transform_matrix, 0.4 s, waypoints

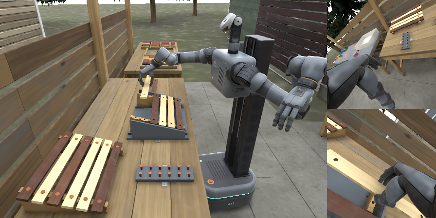R 577 -97 181, 3 8 -100, 98 -20 2, 33, tips 17 21 123, 26 70 124, 6 70 125, -15 71 121. L 100 599 264, 0 -1 -100, -87 -49 1, 96, tips 17 13 122, 29 -106 123, 6 -107 125, -18 -107 121. Base. Camera 692 1239 702, -15 -87 -47, -99 17 -1
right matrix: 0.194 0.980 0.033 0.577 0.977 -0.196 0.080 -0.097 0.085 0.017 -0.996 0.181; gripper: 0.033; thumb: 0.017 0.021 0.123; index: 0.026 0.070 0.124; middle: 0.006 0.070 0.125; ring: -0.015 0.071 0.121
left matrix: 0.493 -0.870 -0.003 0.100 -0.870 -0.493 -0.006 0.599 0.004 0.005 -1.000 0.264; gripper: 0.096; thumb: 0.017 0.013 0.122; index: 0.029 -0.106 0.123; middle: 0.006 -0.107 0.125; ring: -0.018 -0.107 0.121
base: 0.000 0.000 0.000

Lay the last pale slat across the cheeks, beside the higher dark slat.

right matrix: 0.186 0.981 0.049 0.583 0.979 -0.190 0.080 0.042 0.088 0.033 -0.996 0.171; gripper: 0.018; thumb: 0.019 0.042 0.118; index: 0.025 0.058 0.121; middle: 0.006 0.062 0.122; ring: -0.015 0.070 0.120
left matrix: 0.492 -0.870 -0.002 0.100 -0.870 -0.492 -0.007 0.599 0.005 0.005 -1.000 0.264
